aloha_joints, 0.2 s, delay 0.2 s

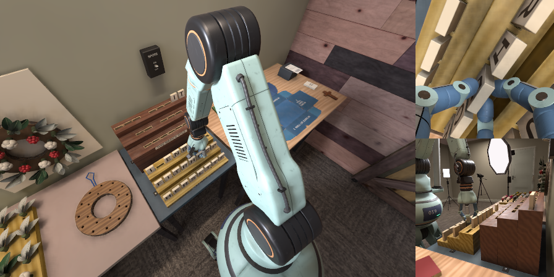R joints 9 32 122 3 18 -13, 386 -68 93, 1 0 -100, 100 0 1, 13, tips 0 -16 146, 12 8 146, -12 8 146. Torso joints 287. Base. Camera 29 164 790, 46 -37 -80, -63 -78 0
[0.162, 0.561, 2.136, 0.058, 0.313, -0.218, 0.09, 0.000, -0.016, 0.146, 0.012, 0.008, 0.146, -0.012, 0.008, 0.146, 0.287, 0.000, 0.000, 0.000]

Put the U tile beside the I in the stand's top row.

[0.164, 0.508, 2.144, 0.051, 0.357, -0.213, 0.14, 0.000, 0.013, 0.128, -0.017, -0.011, 0.122, 0.018, -0.011, 0.122, 0.287, 0.000, 0.000, 0.000]
